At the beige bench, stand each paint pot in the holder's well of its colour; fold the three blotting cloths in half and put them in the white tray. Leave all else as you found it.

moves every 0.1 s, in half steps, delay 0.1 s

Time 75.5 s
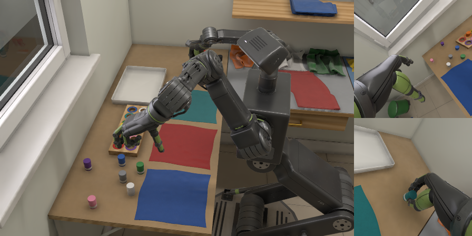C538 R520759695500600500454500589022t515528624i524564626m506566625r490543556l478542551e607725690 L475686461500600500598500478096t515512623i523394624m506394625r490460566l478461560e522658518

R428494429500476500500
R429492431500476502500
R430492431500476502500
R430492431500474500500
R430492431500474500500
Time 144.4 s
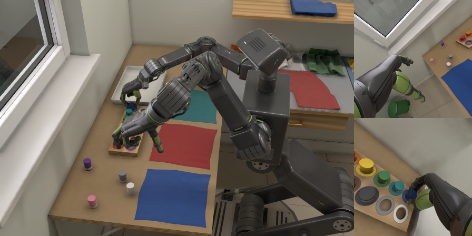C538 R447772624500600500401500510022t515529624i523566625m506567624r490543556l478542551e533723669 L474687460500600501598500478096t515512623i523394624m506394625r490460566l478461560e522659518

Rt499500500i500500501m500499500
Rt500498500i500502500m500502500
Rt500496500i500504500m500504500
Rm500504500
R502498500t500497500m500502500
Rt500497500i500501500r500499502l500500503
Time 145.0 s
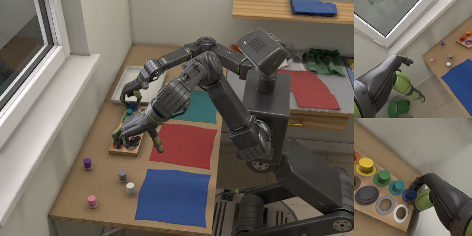C538 R447773624500600500401500510031t514525624i524570625m506571625r490543556l478542551e533723669 L474687460500600500598500478096t515512623i523394624m506394625r490460566l478461560e522659518

Ri500501500r500498506l501498505
Rr500498504l501497504
Rr500499506l500498504
Rt501500500i500501500r500499505l500499504
Rl500500503
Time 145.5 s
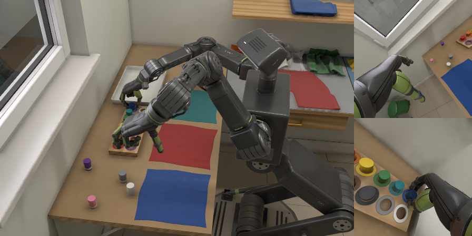C538 R447773624500600500401500510034t514523624i524571625m506571625r490541561l479539556e533723669 L475687460500600501598500478096t515512623i523394624m506394625r490460566l478461560e522659518

Rm501500500r500500502
hold
hold
R502496500
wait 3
R500490500t500495500i500505500m500505500
R502480500
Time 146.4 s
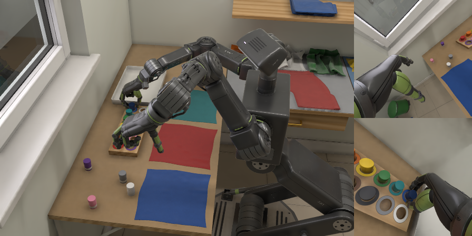C538 R447772624500600500401500510036t515522624i524573625m507572625r490540566l478539559e533722669 L475687460500600501598500478096t515512623i523394624m506394625r490460566l478461560e522659518

R502466500
R505454503
R517450511500502500500
R529454521500504502500
R548466533500506500500
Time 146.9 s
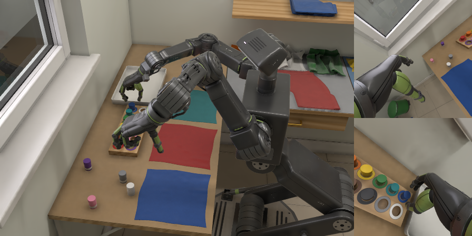C538 R450761626500600500401500512044t515518624i524576625m507576625r490540566l478539559e535718671 L474687460500600501598500478096t515512623i523394624m506394625r490460566l478461560e522659518

R562476544500506500500
R575486554500506500500
R582490559500508500500
R584492560500508500500
R584492560500508498500
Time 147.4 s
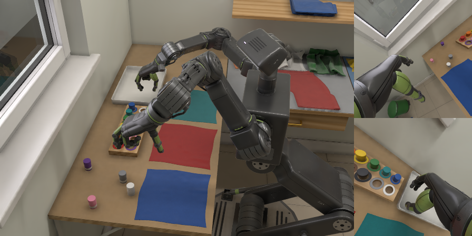C538 R470757640499600500402499518044t515518624i524576625m507576625r490540566l478539559e554718684 L475686460500600501598500478096t515512623i523394624m506394625r490460566l478461560e522659518

R582492561500508498500
R582492559500508500500
R584492558500508500500
R584492558500506498500
R584492560502508498500
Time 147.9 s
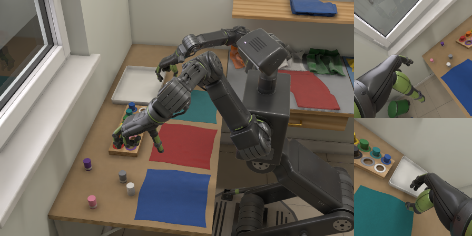C538 R492756656499600500403499525044t515518624i524576625m507576625r490540566l478539559e580720691 L475686461500600501598500478096t515512623i523394624m506394625r490460566l478461560e522659518

R579492557502508498500
R572494552500506500500
R562494544500506500500
R543496530
R526496517500502498500
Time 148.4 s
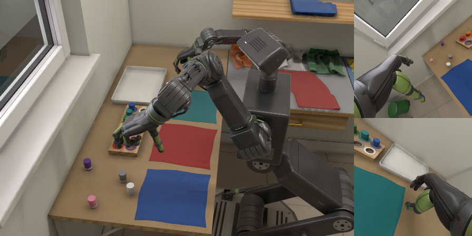C538 R510754669499600500405499531044t515518624i524576625m507576625r490540566l478539559e602724691 L475686461500600500598500478096t515512623i523394624m506394625r490460566l478461560e522659518

R512498508
hold
hold
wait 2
R498498498
hold
